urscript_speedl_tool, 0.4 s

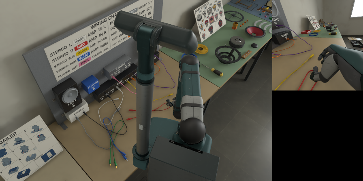R 237 1272 960, -47 71 53, 75 0 66, 16, tips 17 25 106, 17 69 108, 6 44 74. Base. Camera 1326, 0 77 64, 100 0 0

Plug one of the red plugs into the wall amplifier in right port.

speedl(in_tool([0.043, 0.000, -0.042, 0.00, 0.00, 0.00]), a=5)
rq_move(222)
set_thumb([0.000, 0.005, -0.001])
set_index([-0.001, -0.004, -0.002])
set_middle([0.000, 0.000, -0.003])
set_base([0.000, 0.000, 0.000])
